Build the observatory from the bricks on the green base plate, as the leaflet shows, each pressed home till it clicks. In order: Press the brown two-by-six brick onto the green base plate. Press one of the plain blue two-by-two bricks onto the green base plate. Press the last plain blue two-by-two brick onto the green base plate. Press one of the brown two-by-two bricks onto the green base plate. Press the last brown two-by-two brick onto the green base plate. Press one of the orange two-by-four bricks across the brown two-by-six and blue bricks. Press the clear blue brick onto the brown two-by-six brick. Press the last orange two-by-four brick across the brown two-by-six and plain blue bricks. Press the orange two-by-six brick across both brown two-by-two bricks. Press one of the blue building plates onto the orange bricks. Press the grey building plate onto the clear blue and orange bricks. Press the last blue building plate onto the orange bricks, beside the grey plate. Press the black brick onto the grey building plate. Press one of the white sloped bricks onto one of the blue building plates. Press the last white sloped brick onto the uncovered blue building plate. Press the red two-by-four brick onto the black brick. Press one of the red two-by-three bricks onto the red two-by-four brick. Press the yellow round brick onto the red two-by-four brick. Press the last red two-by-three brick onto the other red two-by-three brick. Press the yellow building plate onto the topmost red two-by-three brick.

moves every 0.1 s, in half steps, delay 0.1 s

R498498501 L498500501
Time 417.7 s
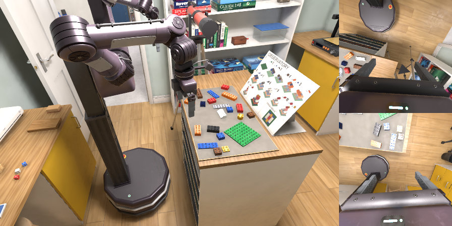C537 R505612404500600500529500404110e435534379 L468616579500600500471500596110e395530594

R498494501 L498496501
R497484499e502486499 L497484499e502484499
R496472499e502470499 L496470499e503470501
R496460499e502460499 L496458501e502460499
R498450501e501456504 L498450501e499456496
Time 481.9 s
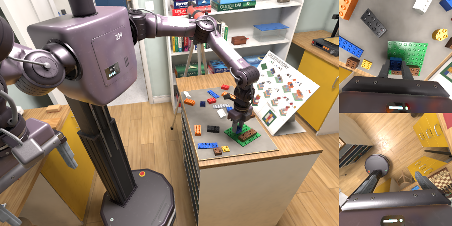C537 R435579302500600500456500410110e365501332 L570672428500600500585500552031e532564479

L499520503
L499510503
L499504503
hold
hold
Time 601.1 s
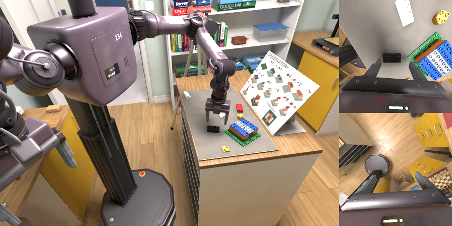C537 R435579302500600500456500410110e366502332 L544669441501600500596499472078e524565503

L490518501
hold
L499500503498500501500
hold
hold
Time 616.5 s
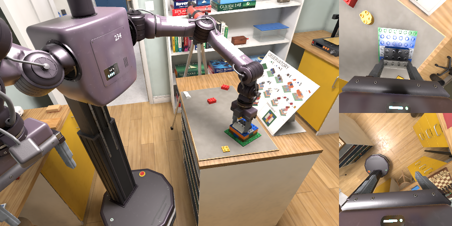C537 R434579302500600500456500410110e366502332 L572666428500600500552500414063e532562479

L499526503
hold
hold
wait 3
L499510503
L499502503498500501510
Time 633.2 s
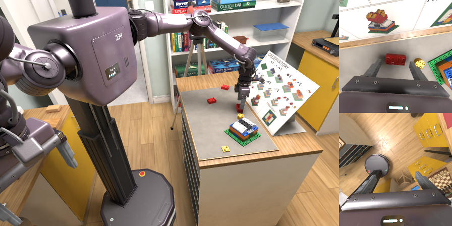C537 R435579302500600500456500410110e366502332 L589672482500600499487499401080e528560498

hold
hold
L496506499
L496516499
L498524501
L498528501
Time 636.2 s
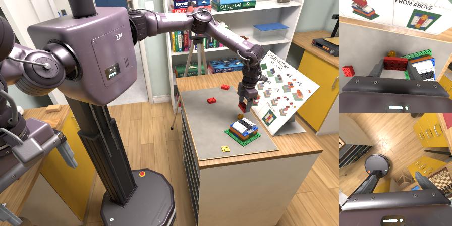C537 R435579302500600500456500410110e366502332 L585659454500600500524500403063e530556492

L483488404500468500500
L482496409500470500500e513506437
L483500417500474500500
L487506437500480500500
L491514461500484500500
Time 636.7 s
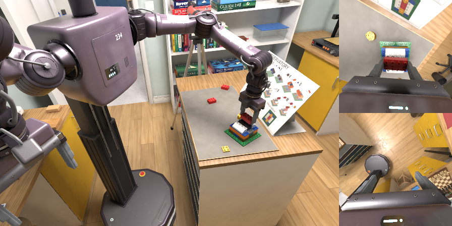C537 R435579302500600500456500410110e365502332 L581658430500600501549501413063e533559478

L495508485
L497502499
hold
hold
hold
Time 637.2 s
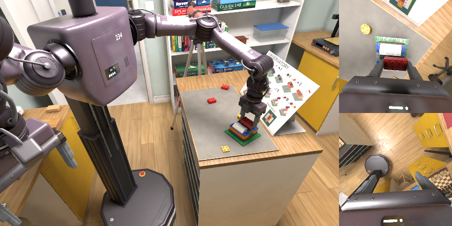C537 R435579302500600500456500410110e365502332 L581659428500600500552500414063e533560476

hold
hold
L499500504
hold
hold
hold
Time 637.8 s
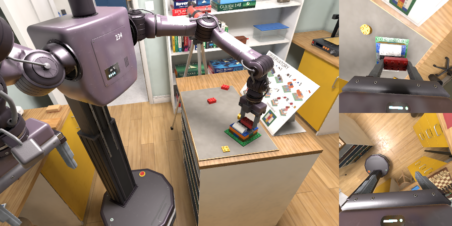C537 R435579302500600500456500410110e365502332 L581660428500600500552500414063e533560476

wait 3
L497502503
L495504504
L497506503
hold
L496502501
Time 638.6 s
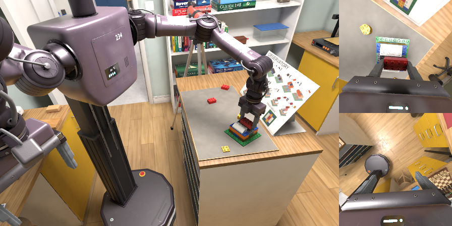C537 R435579302500600500456500410110e365502332 L581661428500600501552501414063e533560476

L496500499
L498500501498500501500
hold
L499500503
hold
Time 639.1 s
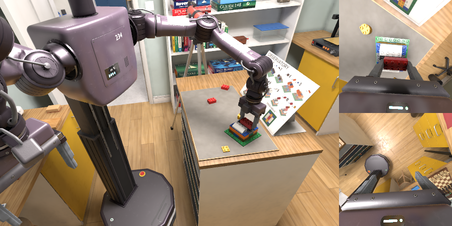C537 R435579302500600500456500410110e365502332 L581661428500600500552500414063e533560476

hold
L498502501
L498508501
L498516501
L498520501
L498522501
hold
L497518503
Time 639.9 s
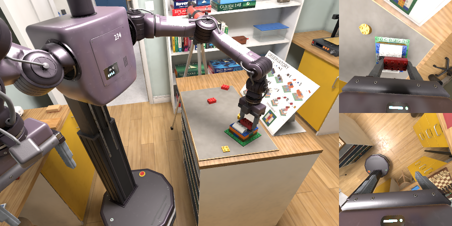C537 R435579302500600500456500410110e366501332 L581662428500600500552500415063e533561475

hold
hold
L499508503
L499502503500500500510
L499500503
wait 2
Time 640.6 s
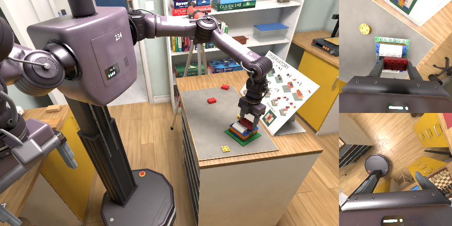C537 R435579302500600500456500410110e366502332 L581662428500600500552500415063e533561476

hold
L496498501
L496494501
L499478503
L496464508500500500475
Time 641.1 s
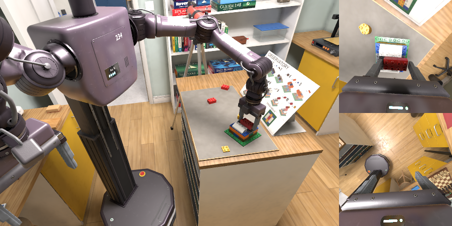C537 R435579302500600500456500410110e365502332 L581661428500600500552500414073e533560476

L489466529500502500500
L480474555500506500500
L472488581498508501500
L466500600498508501500
L465512604500508500500
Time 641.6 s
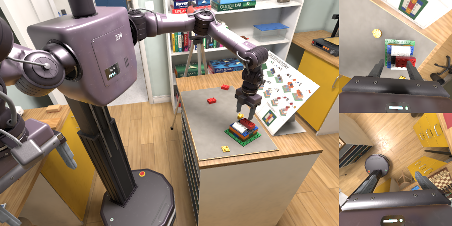C537 R435579302500600500456500410110e365502332 L576655442500600500548500412049e529556496

L464518602500508500500
L464524601500508500500e464494571
L465528598500508500500
L465528598500508500500
L466528600501508502500
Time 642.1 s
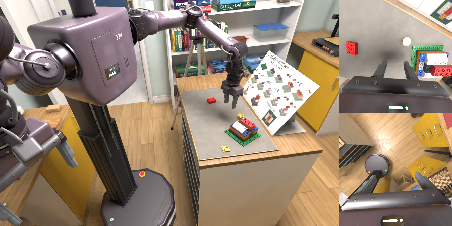C537 R435579302500600500456500410110e366502332 L567661470500600500541499409048e517555516

L466528600500508500500
L465528598500508500500
L466526595500508500500
L468524588500508500500
L475520570500506500500
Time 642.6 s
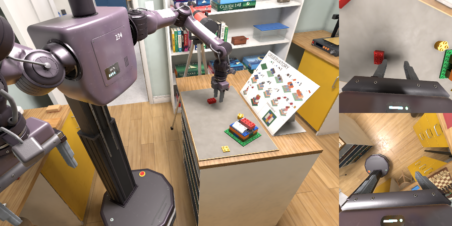C537 R435579303500600500456500410110e366502332 L557669497500600500534500406048e505555529

L482514548500504500500
L489506525
hold
hold
hold
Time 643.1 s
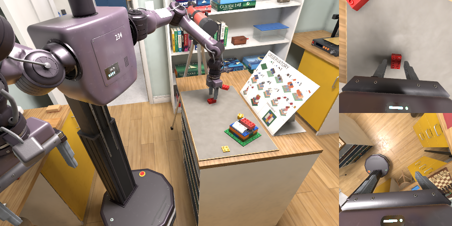C537 R435579302500600500456500410110e366502332 L554672506500600499531500405048e502555531

hold
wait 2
L499498498
hold
L497498499
hold
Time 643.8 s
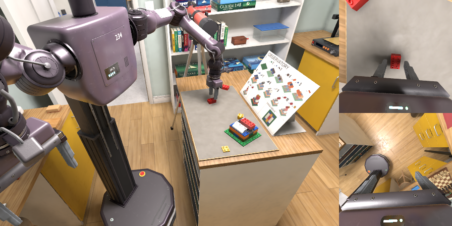C537 R435579302500600500456500410110e366502332 L554672506500600500531500405048e502555531

hold
L497506499
L499516498
L499524498
L499528498
L497524499
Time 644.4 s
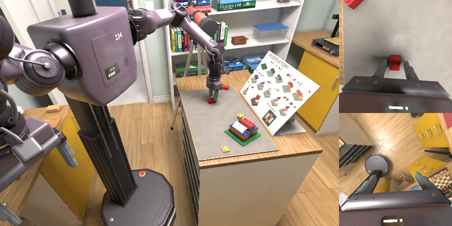C537 R435579302500600500456500410110e366502332 L554676505500600499531500405048e505557529

L498516501
hold
hold
L497498499502500499469
hold
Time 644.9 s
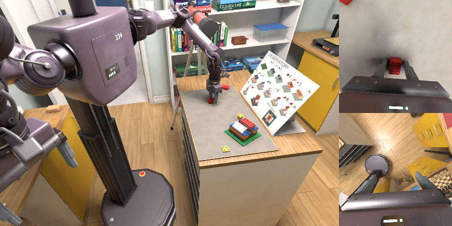C537 R435579303500600500456500410110e366502332 L554679506500600500531500405048e506557528

hold
hold
hold
L498498501
hold
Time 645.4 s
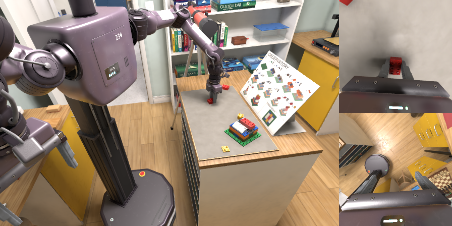C537 R435579302500600500456500410110e366502332 L554679505500600500531500405031e506557528

hold
L498496501
L499492498499502498500
L503480484499510498500
L507470470500520500500
L513466451501528502500
L520466432500534500500
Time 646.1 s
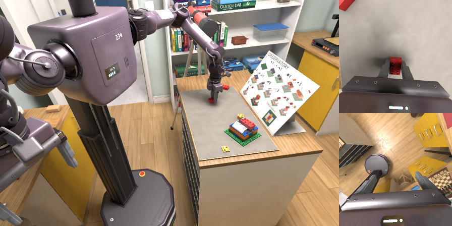C537 R435579303500600500456500410110e366502332 L556674501500600500521500402031e506557528

L522470425500538500500e534494470
L522470427500538500500e539492464
L520470428500536500500
L518472429500536500500
L520470428500538500500
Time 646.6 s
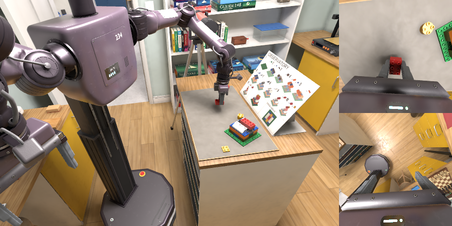C537 R435579302500600500456500410110e366502332 L562666481500600500485500401031e516555519

L522470427500538500500
L522470425500538500500
L522470425500536500500
L522470427500536500500
L521472430500538500500
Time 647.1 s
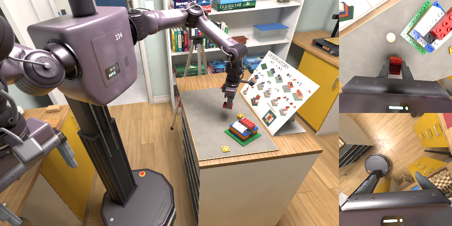C537 R435579302500600500456500410110e366502332 L569658460500600500451500413031e525553505

L520472428500538500500
L522472427500536500500
L522482425498536501500
L522494427498536501500e525494422
L518506441499532498500
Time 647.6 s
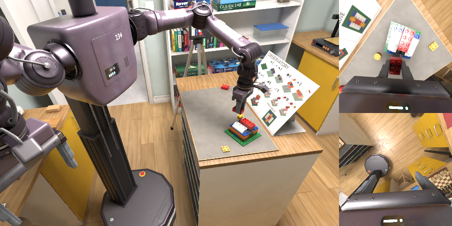C537 R435579302500600500456500410110e366502332 L576653439499600500423499436031e532551487

L513510458499524498500
L504508480500512500500
L499502496
hold
hold
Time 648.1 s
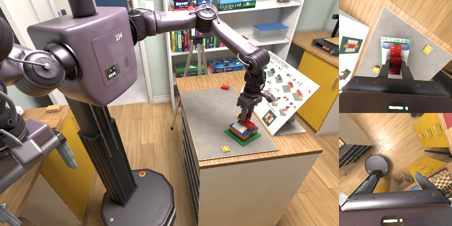C537 R435579302500600500456500410110e365502332 L578654431500600500415500448031e533552481

hold
hold
hold
L499500504
hold
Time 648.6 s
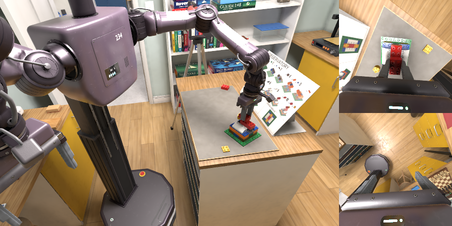C537 R435579302500600500456500410110e365502332 L578654431500600500415500448031e533552481

L499498503
hold
hold
hold
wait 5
L499502503500502500500
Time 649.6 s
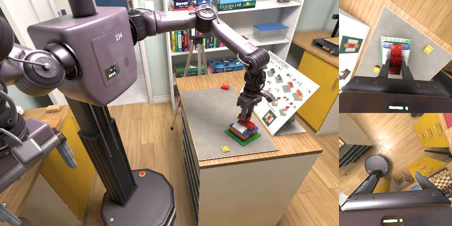C537 R435579302500600500456500410110e365502332 L579654432500600500415500448031e533552481

L499506503
L498506501
L499504503
L497502503
hold
